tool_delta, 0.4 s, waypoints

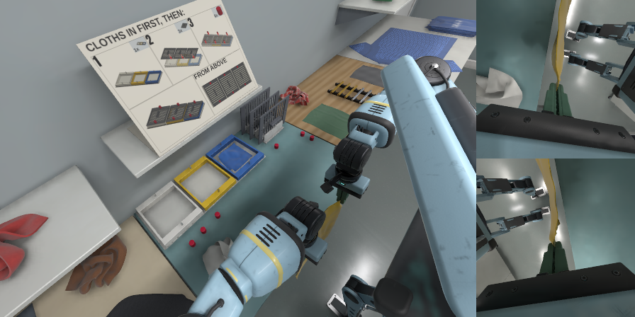R 285 651 351, 11 99 -10, -71 15 69, 2. L 120 653 178, 9 99 -11, 72 -14 -68, 2. Base. Camera 821, -7 76 65, 100 9 0

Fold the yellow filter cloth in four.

R499541540500500500498 L501458539500500500498 B500500500
